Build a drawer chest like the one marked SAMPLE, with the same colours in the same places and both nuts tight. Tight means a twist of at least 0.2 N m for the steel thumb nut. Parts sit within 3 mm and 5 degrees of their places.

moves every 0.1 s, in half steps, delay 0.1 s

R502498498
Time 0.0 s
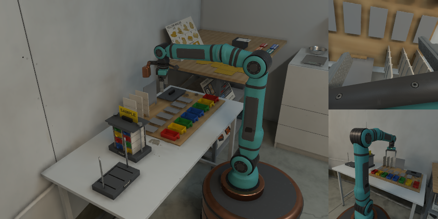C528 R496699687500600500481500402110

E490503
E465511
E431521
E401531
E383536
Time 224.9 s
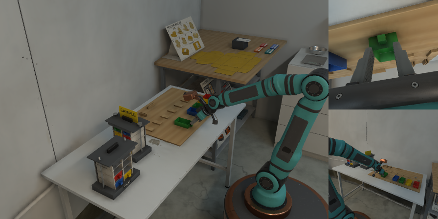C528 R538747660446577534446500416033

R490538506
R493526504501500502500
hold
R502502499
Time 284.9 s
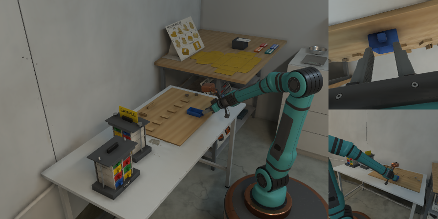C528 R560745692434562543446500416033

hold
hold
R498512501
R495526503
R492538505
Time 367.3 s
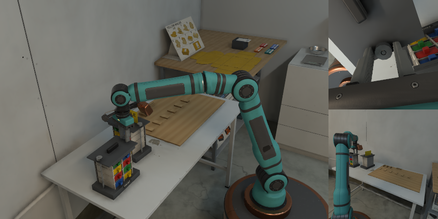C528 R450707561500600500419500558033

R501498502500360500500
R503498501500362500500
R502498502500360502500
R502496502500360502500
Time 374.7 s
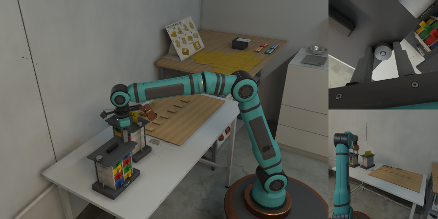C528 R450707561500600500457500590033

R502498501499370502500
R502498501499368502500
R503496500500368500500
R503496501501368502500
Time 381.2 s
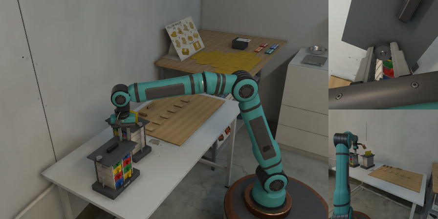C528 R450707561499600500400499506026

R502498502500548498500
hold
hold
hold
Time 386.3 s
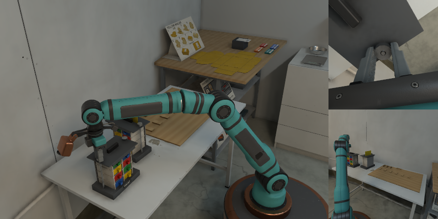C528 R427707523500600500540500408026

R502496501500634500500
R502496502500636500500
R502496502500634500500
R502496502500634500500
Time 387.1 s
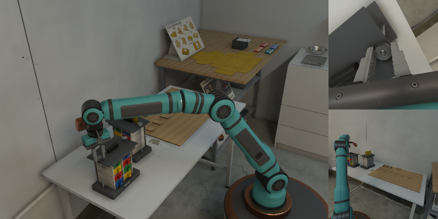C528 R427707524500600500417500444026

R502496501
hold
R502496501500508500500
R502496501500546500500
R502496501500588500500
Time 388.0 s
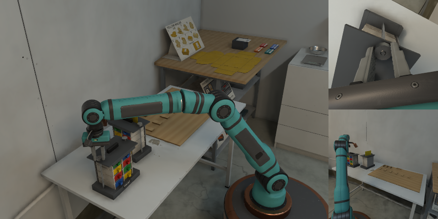C528 R427707524500600500400500509026

R502496500500516500500
hold
hold
R502496502498546500500
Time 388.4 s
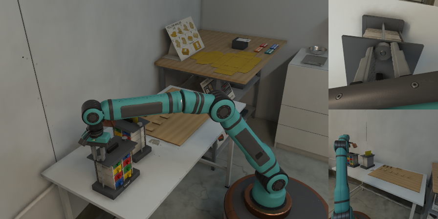C528 R427707524500600500402500520026

R500496502498588500500
R501496502500622500500
R501496502500622500500
R501496502500588500500
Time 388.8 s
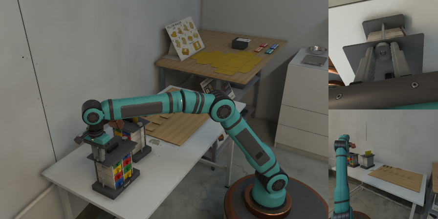C528 R427707523500600500423500564026

R501496501500548500500
hold
hold
hold
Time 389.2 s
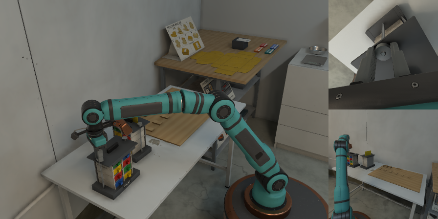C528 R426707523500600500446500584025

R503496502499498502510
R503496502499498502509
hold
R502496501
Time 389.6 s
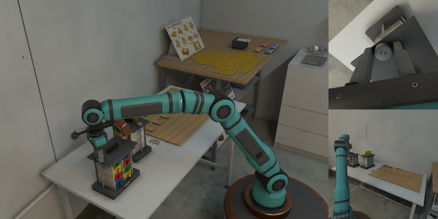C528 R427707524500600500446500584034

R502494501
R502482501
R504466500
R512456500501492498500
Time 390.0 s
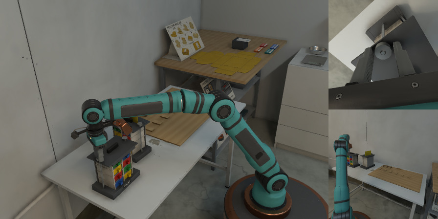C528 R426705523500600500446500584034

R524456496502482497500
R547466490503464495500
R575478484507446493500
R601490478509428492500
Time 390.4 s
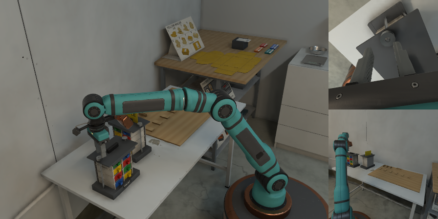C528 R433700522502600502431500573034

R619496472513414493540
R629504472515406493540
R629508472516404495540
R630510472518404496540
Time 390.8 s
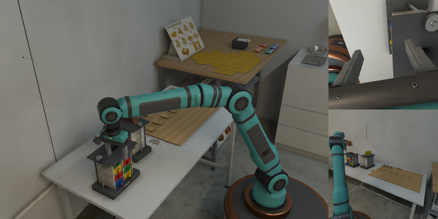C528 R454700517503599512404499527088

R629512471518404499500
R629512470518404502500
R626514471516404504500
R624518471515404506500
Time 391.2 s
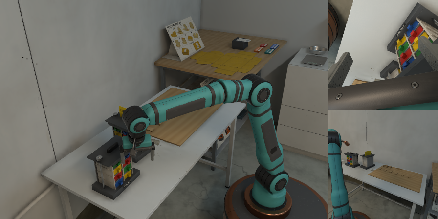C528 R475703512493597521405499470110

R620522471515404507500
R609524468512412508500
R592522468509424508500
R567516474506446508500
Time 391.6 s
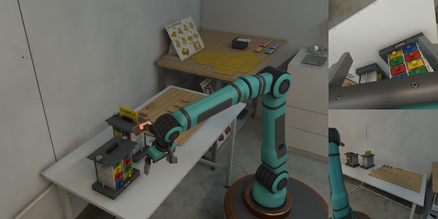C528 R494707506477595521434500425110

R546510483502464506500
R524504492
R511502498498492501500
hold
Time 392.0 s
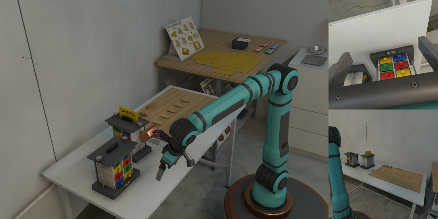C528 R500709504471594518447500415110

hold
R504496502500500500500
hold
hold
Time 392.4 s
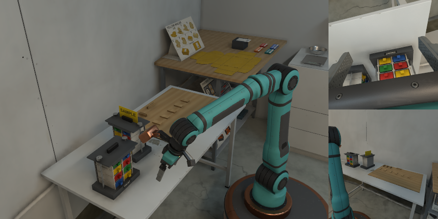C528 R500709504471594518447500415110

hold
hold
hold
hold
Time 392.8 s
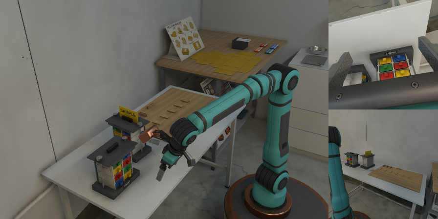C528 R500709504471594518447500415110

done
